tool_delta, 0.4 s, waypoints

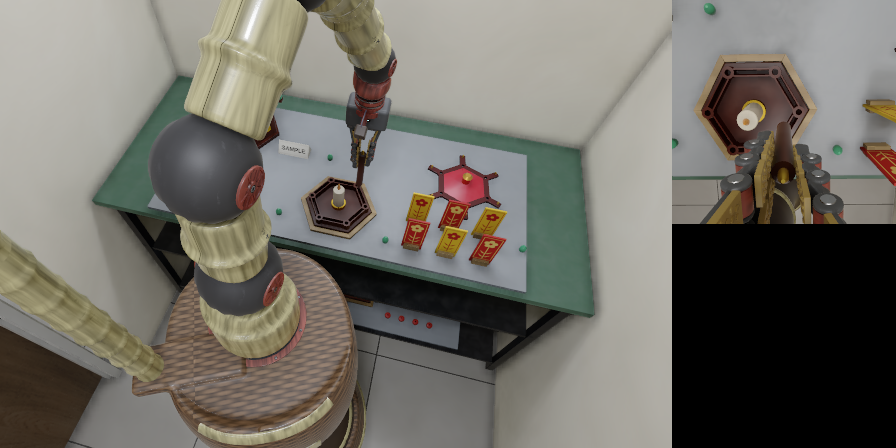R 79 789 697, -1 100 0, 98 1 -21, 16. Base. Camera 1039, 1 84 54, 100 -2 0

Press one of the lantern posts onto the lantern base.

R501525570499500500484 B500500500
